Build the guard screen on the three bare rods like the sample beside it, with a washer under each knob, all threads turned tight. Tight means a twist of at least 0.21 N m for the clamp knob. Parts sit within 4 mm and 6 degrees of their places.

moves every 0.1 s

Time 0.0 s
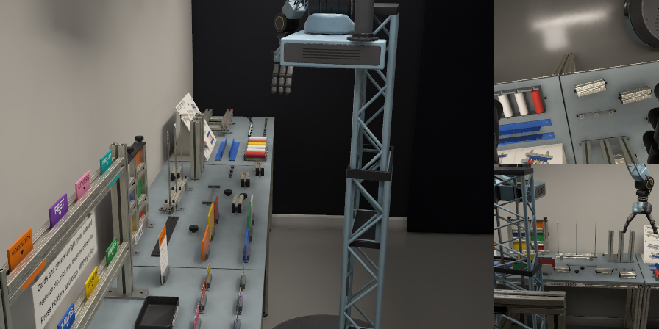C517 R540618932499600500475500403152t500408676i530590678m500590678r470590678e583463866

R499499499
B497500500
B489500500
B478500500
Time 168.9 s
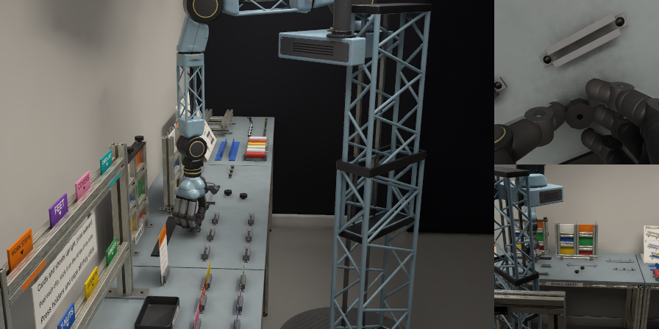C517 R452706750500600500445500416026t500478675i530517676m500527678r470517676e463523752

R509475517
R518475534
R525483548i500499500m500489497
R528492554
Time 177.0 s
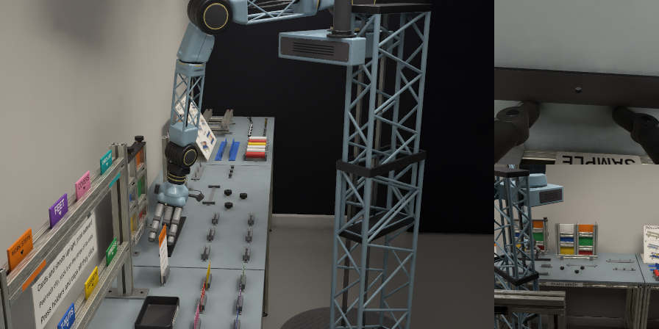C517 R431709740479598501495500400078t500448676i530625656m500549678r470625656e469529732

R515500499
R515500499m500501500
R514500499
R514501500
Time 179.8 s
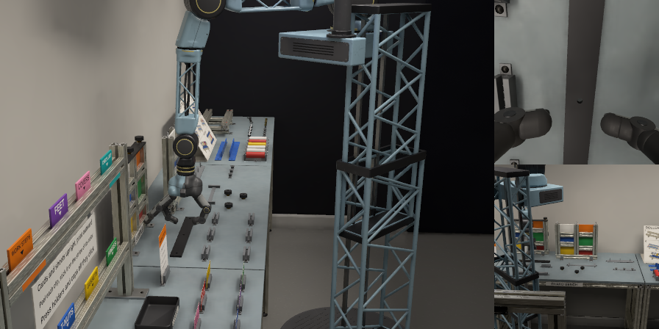C517 R446703739496600499400496505047t500464658i530625657m500534660r470625657e465520744

hold
hold
R498508500
R497515501
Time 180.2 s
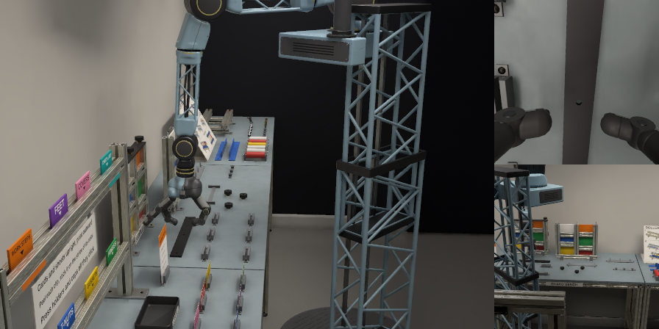C517 R445706739496600500400496505047t500464658i530625657m500534660r470625657e465521743

R497519501
R498517500
R500516500
R500514500
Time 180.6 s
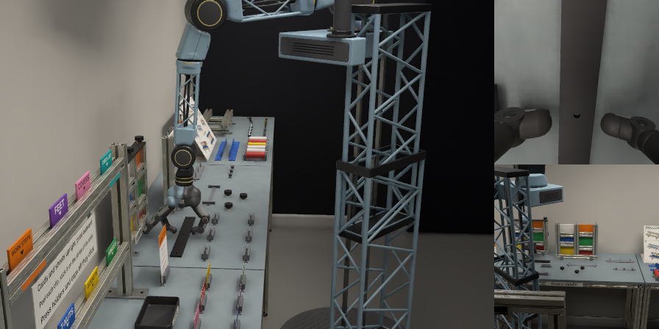C517 R444713739497600500400497505047t500464658i530625657m500534660r470625657e465529743

hold
R500502500
hold
R500500500t500501500m500498500
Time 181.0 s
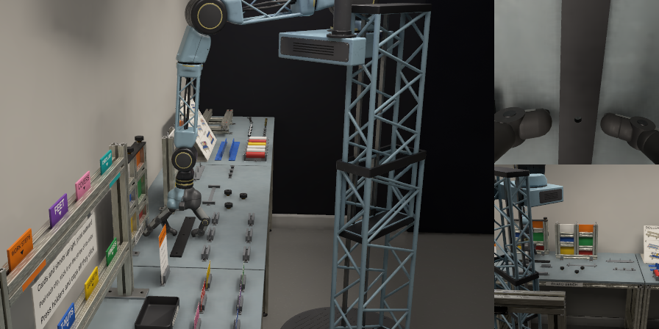C517 R445714739496600500400496505046t500464658i530625657m500534660r470625657e465531744

Rt500504500m500495500
Rm500495500
Rm500495500
Rt500505500m500495500
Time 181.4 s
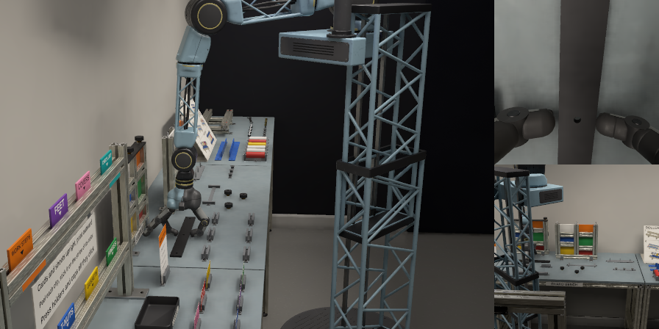C517 R444714739496600500400496505037t500467658i530625657m500528660r470625657e465531744

Rt500505500m500495500
Rt500505500m500499500
hold
Rt500499499m500497499
Rt500500498i500496503m500493497r500498502
Rt500501498i500494505r500495505
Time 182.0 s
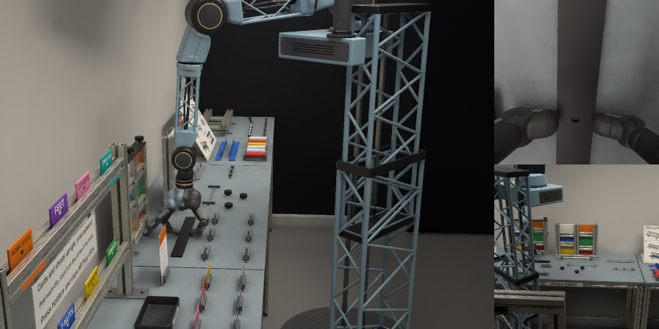C517 R444714739496600500400496505030t500470658i530622658m500524660r470624658e465531744

Rt500502499i500493506r500493506
R501499501t500503499i500494505m500495499r500493506
R500498501t500504499i500492506m500494498r500493506
R500497500t500505499i500492506m500493498r500493505
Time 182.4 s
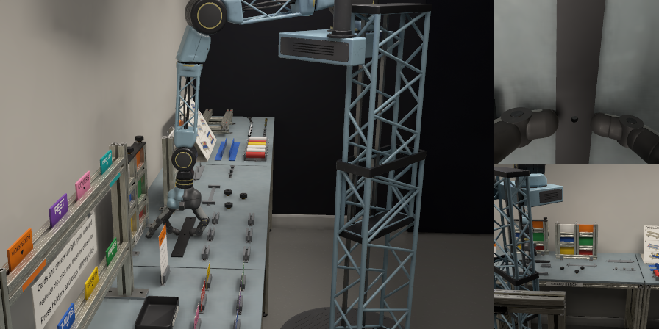C517 R444714740496600500400496505030t500470658i530614665m500524660r470615665e465531744

R500496500t500506498i500492505m500492497r500494504
R500494500i500492505r500494504
R500490500i500492505r500493505
R500488500i500492505r500493505
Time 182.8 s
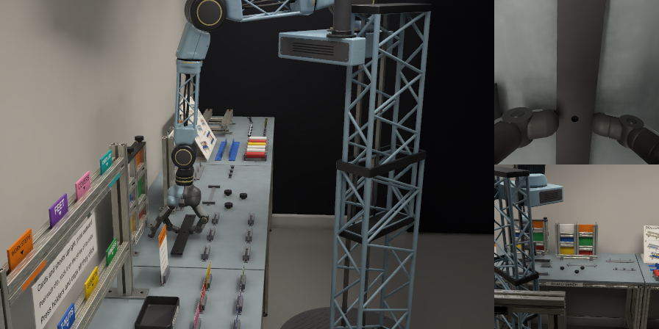C517 R444711739496600500400496505030t500471658i530604672m500524660r470608671e465528744

R501487500i500492504r500496502
R501488500i500493503r500502499
R500492500
Ri500497502
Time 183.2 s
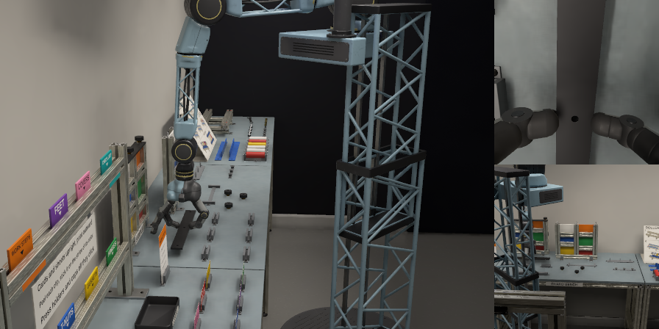C517 R444707739496600500400496505030t500471658i530597675m500524660r470605672e465524744

hold
hold
R500489501
R500477504
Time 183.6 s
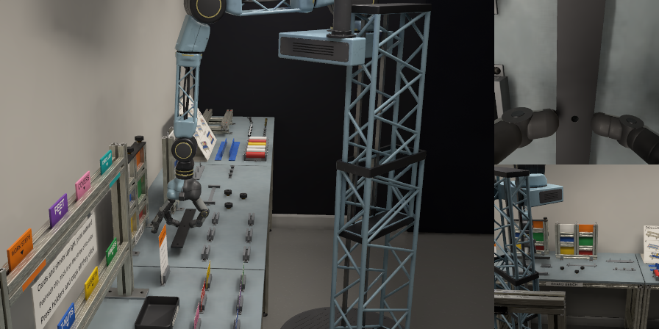C517 R444705740496600500400496505030t500471658i530595677m500524660r470606671e465523744

R499461509
R500451515
R499443518
R500440520
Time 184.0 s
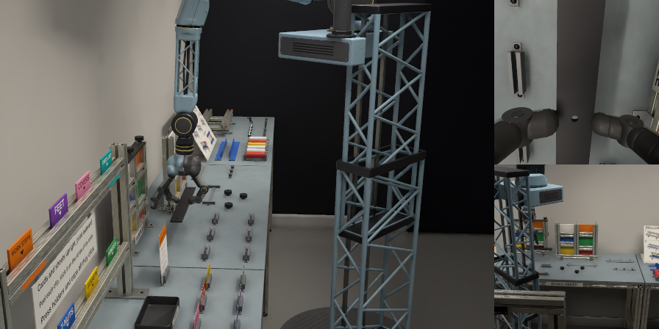C517 R444683746496600499400496505030t500471658i530595677m500524661r470606671e464503749

R500439520
R500439520
R499440521
R499440522
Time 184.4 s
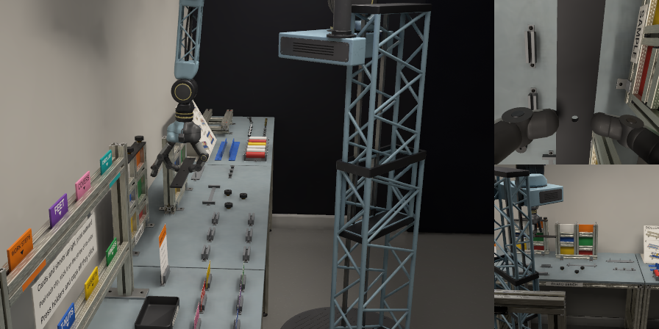C517 R444658755496600499400496505030t500471658i530595677m500524661r470606671e469478757

R499442525
R499444528
R499449536500501499500
R498455543
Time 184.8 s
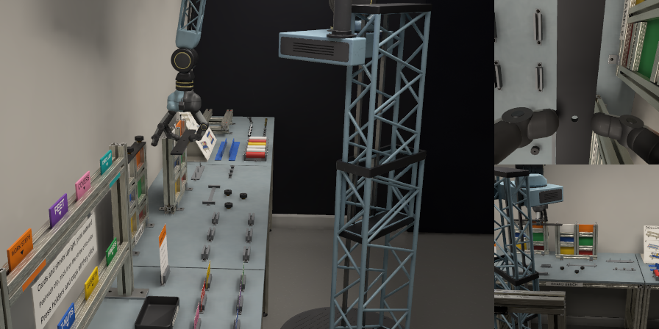C517 R443635768496600500400496506030t500471658i530595677m500524661r470606671e477457767

R497468552
R497480558
R497493562
R497502563
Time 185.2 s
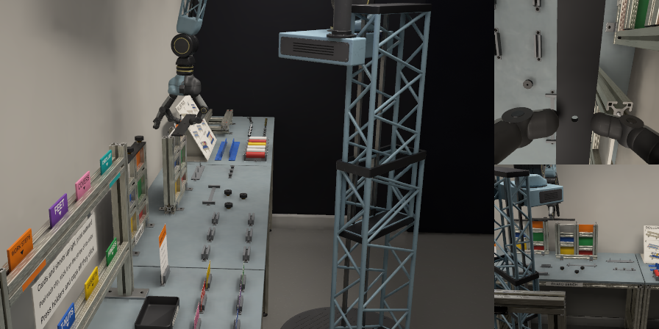C517 R442628793496600499400496506030t500471658i530595677m500524661r470606671e481449786

R498506563e499509542
R498505562e501509540
R498503562501501500500e504508543
R499502563e506509543
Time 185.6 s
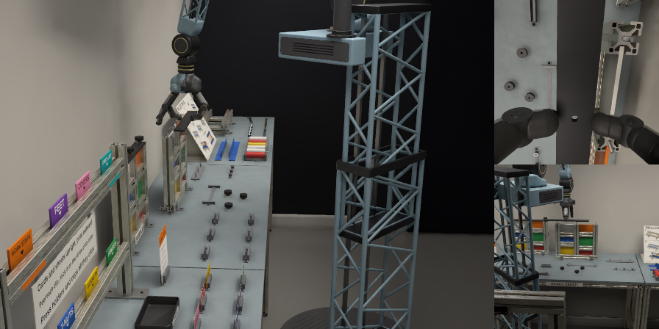C517 R441630819497600500400497507030t500471658i530595677m500524661r470606671e482453805

R500502561e508508542
R500501556
R500499543
R501499529
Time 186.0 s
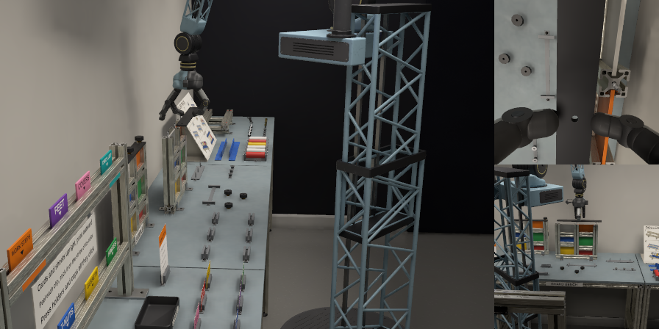C517 R440631841497600500400497507030t500471658i530595677m500524661r470606671e485456821

R501499514501500500500
hold
R500499500
hold
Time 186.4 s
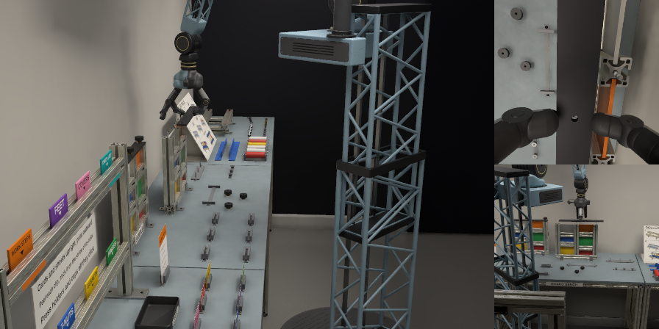C517 R440631843497600501400497507030t500471658i530595677m500524661r470606671e486456823

R499500499
R493500494
R485500489
R478501485
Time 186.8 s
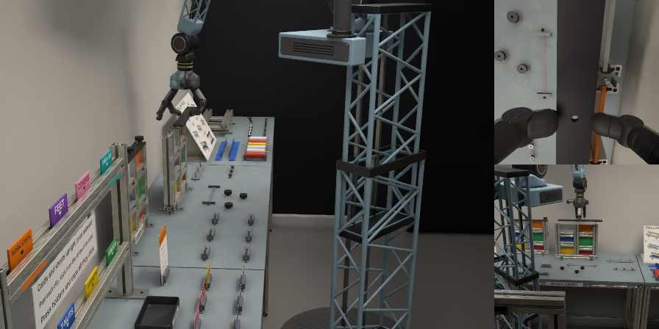C517 R436631840497600501400497507030t500471658i530595677m500524661r470606671e484457821

R476502484
R478503485
R483504488
R490506493
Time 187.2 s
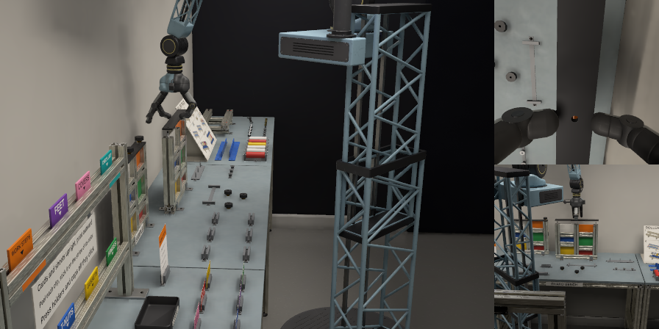C517 R428633834497600501400497506030t500471658i530595677m500524661r470606671e480461815

R497507498
R500506500
R501505500
R500503499
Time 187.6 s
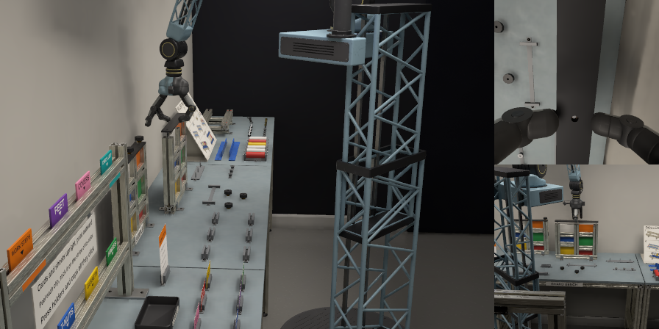C517 R427636834497600501400497507030t500471658i530595677m500524661r470606671e479464815

hold
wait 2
R501500500
R502502500
R502503500
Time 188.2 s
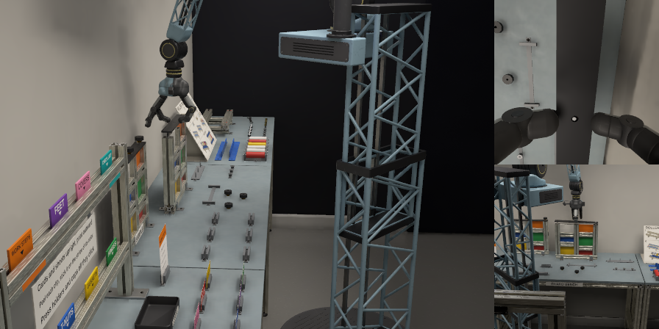C517 R428637834497600501400497506030t500471658i530595677m500524661r470606671e478464815

R501503500
hold
hold
hold
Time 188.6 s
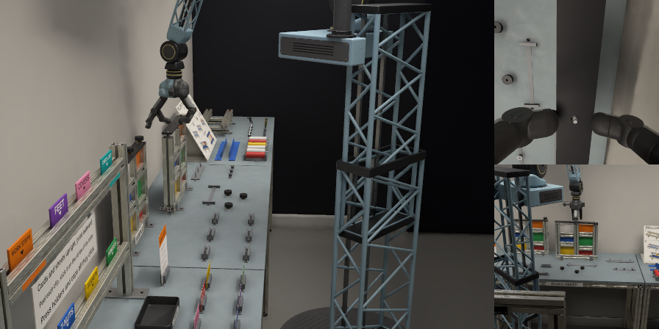C517 R428638834497600501400497506030t500471658i530595677m500524661r470606671e478465815

R500502500
R500505500
R500506500
R501506500t500504498m500493497r500501499
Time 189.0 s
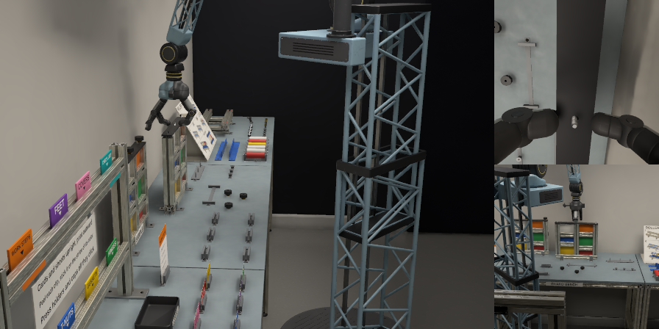C517 R428640834497600501400497507030t500471658i530595677m500524661r470606671e477467816

Rt500501499m500498499
R501501500500499500500t500499500m500501500r500501500
hold
Rt500498500m500502500
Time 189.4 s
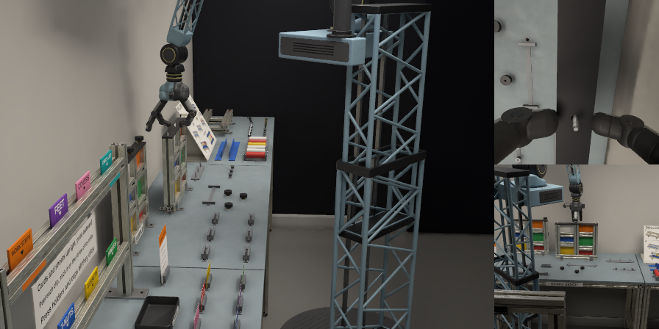C517 R428641834497600501400497506031t500470658i530595677m500524661r470605672e477467816

Rt500497500i500511494m500505500r500508495
Rt500494500i500517491m500507500r500513491
Rt500494500i500518489m500508500r500512491
Rt500496500i500514490r500509493
